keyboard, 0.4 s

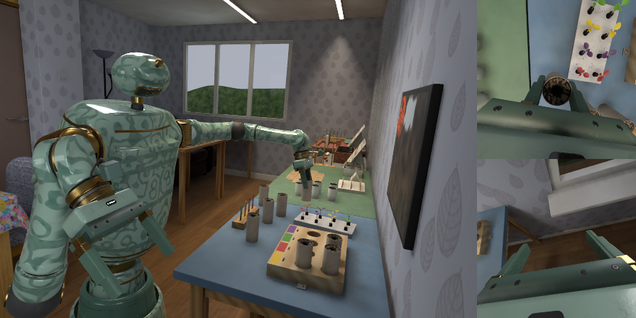R -132 259 411, 66 70 -26, -37 1 -93, 110. L 332 368 1289, 26 95 -16, -55 1 -83, 44. Base. Camera 502, 1 20 98, 100 -5 0

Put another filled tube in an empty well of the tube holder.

L> d8 r32 s81 x3
